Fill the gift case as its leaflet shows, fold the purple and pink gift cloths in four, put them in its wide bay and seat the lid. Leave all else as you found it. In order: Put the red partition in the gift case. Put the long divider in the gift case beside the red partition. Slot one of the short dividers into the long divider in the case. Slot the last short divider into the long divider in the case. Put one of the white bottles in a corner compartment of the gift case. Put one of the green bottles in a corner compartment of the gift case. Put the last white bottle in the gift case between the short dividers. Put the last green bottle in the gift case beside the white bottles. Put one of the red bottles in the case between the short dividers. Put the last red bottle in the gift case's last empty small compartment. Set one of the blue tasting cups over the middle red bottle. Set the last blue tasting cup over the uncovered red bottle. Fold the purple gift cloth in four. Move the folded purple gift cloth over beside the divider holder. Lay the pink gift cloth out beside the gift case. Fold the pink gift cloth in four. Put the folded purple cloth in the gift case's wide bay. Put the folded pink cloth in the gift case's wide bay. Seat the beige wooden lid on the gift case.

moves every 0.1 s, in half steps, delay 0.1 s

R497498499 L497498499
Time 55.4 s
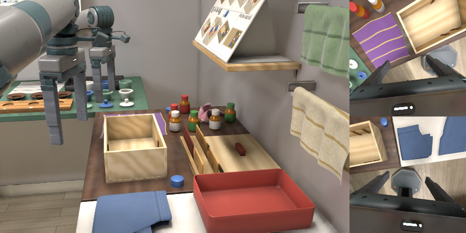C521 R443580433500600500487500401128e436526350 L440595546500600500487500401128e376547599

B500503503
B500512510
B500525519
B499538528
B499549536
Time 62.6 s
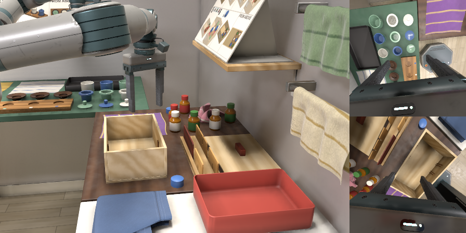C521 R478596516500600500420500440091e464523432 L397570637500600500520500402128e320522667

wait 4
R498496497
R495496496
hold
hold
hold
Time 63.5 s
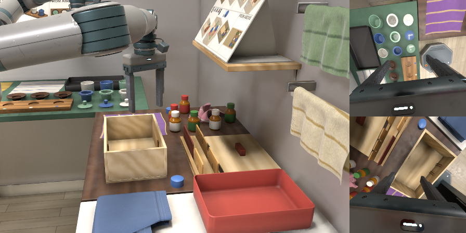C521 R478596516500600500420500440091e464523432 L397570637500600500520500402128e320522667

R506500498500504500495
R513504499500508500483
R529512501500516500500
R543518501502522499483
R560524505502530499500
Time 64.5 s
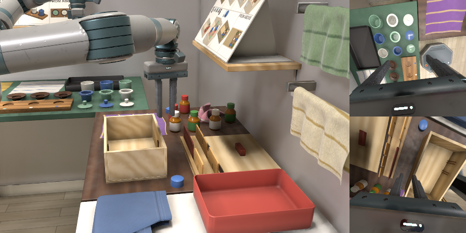C521 R495603517499600500406499466031e465528437 L397570637500600500520500402128e320522667

R575538507501526497500
R569540504501520497500
R557540504501514497500
R546540502501510497497
R529536501
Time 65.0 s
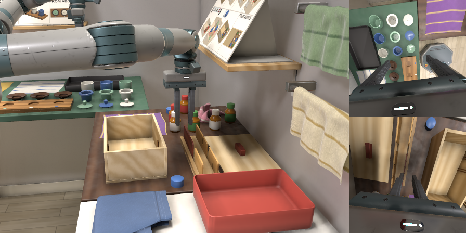C521 R509611519499600500402499481031e466534445 L397570637500600500520500402128e320522667

R516532499
R506524498
R502516499
R501508497
hold
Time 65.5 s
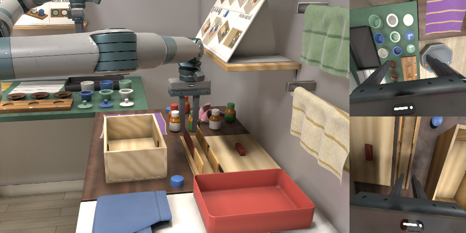C521 R512617519500600500401500483028e467538447 L397570637500600500520500402128e320522667

R499500498
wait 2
R497500499
R498504497500502500497
R498512497
R498520497
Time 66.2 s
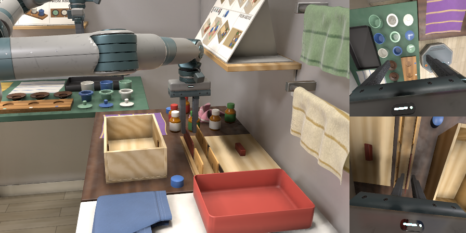C521 R512617519500600500401500483025e467538448 L397570637500600500520500402128e320522667

R496526498501500502497
R496528498501500502493
R496528498
R499524498500502500492
R499516498
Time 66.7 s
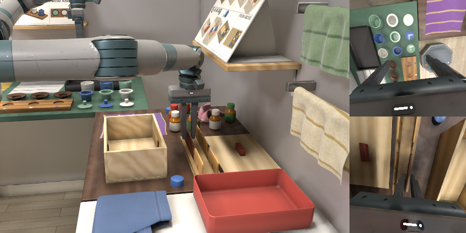C521 R512623519500600500401500484010e467541448 L397570637500600500520500402128e320522667

R499510498
hold
hold
hold
R498498497502500499496
hold
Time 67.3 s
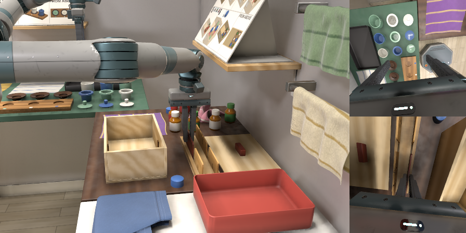C521 R512625519500600500401500484010e467543448 L397570637500600500520500402128e320522667

hold
R499498498
hold
hold
hold
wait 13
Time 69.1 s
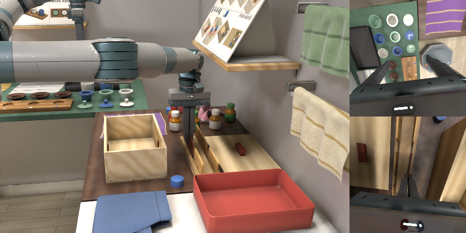C521 R512625519500600500401500484004e467543448 L397570637500600500520500402128e320522667

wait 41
R499496498
R499492498
R499484498
R496476498
R496468498
R495462496
R490454495
